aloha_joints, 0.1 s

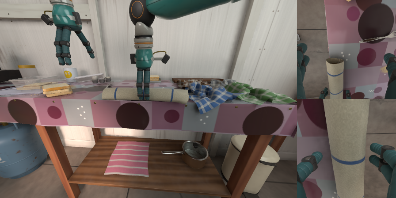R joints 121 28 -85 77 88 -80 -105, 561 57 836, 17 -1 -99, -99 -1 -17, 82, tips 0 -51 146, 12 48 147, -12 48 147. L joints 116 82 -74 94 -83 88 39, 575 313 958, 17 0 -98, 98 -1 17, 126, tips 0 75 145, 12 -74 147, -12 -74 147. Torso joints 376. Base. Head 6 20. Camera 187 9 939, 93 9 -35, 10 -100 0
[2.016, 1.431, -1.289, 1.648, -1.455, 1.541, 0.680, 1.00, 0.000, 0.075, 0.145, 0.012, -0.074, 0.147, -0.012, -0.074, 0.147, 2.110, 0.497, -1.484, 1.348, 1.532, -1.391, -1.831, 0.65, 0.000, -0.051, 0.146, 0.012, 0.048, 0.147, -0.012, 0.048, 0.147, 0.376, 0.000, 0.000, 0.000, 0.098, 0.352]

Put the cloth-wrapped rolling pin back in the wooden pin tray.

[2.016, 1.432, -1.289, 1.648, -1.455, 1.541, 0.680, 1.00, 0.000, 0.075, 0.145, 0.012, -0.074, 0.147, -0.012, -0.075, 0.147, 2.094, 0.490, -1.490, 1.342, 1.518, -1.378, -1.831, 0.66, 0.000, -0.051, 0.145, 0.012, 0.049, 0.146, -0.012, 0.049, 0.146, 0.376, 0.000, 0.000, 0.000, 0.100, 0.351]
